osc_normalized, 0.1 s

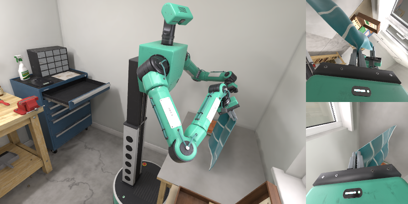R 534 -67 1281, 62 26 -74, -72 -16 -67, 3. L 488 153 1282, 8 -83 -56, 58 -41 70, 5. Base. Camera 383 -972 1740, -32 82 -47, 91 41 10

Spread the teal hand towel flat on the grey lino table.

[-0.017, -0.017, 0.038, 0.039, -0.011, -0.051, 1.00, 0.024, 0.008, 0.033, 0.000, -0.005, -0.016, 1.00, 0.000, 0.000, 0.000]
